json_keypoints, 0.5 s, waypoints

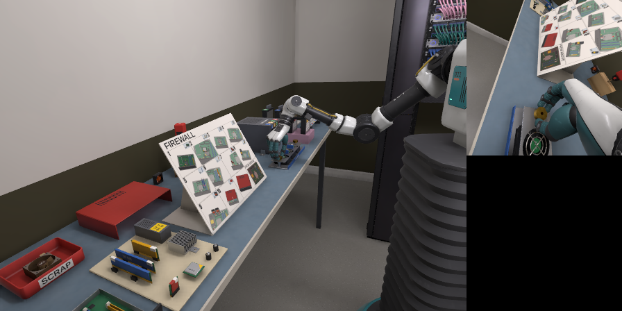R 568 -292 54, 0 0 -100, 64 76 0, 19, tips 15 31 123, 24 66 125, 6 64 125, -10 40 63, -21 39 57. Base. Camera 563 854 479, 17 -92 -34, -99 -16 -6
{"arm": {"points": [567.9, -292.0, 174.2, 555.2, -306.9, 54.2, 580.4, -277.0, 54.2], "thumb": [14.8, 30.7, 123.4], "index": [23.9, 65.6, 125.3], "middle": [5.7, 64.1, 125.1], "ring": [-9.5, 40.1, 63.2], "little": [-20.8, 39.3, 56.8]}, "base": [0.0, 0.0, 0.000]}

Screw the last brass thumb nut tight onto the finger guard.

{"arm": {"points": [568.2, -291.0, 174.3, 556.8, -288.1, 54.3, 579.5, -293.7, 54.3], "thumb": [16.7, 48.4, 117.3], "index": [22.1, 54.0, 121.4], "middle": [5.8, 54.5, 121.5], "ring": [-9.5, 40.3, 58.6], "little": [-20.7, 40.1, 53.2]}, "base": [-0.1, 0.0, 0.000]}
